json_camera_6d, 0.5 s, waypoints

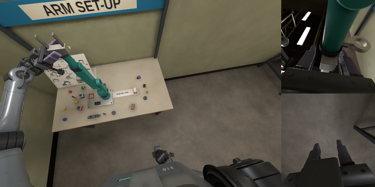R 133 477 780, 0 36 93, -19 -91 36, 45. L -365 -198 413, 89 -32 -33, -19 -91 36, 62. Base. Camera 1704, 0 -36 -93
{"right": {"position": [0.133, 0.477, 0.780], "rotation": [-0.981, 0.179, -0.070, -0.193, -0.914, 0.357], "gripper": 0.045}, "left": {"position": [-0.365, -0.198, 0.413], "rotation": [0.417, 0.255, 0.873, -0.193, -0.913, 0.359], "gripper": 0.062}, "base": [0.000, 0.000, 0.000]}

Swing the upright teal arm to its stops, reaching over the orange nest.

{"right": {"position": [0.133, 0.477, 0.780], "rotation": [-0.981, 0.179, -0.071, -0.193, -0.914, 0.357], "gripper": 0.045}, "left": {"position": [-0.361, -0.199, 0.412], "rotation": [0.417, 0.256, 0.872, -0.193, -0.913, 0.360], "gripper": 0.022}, "base": [0.000, 0.000, 0.000]}
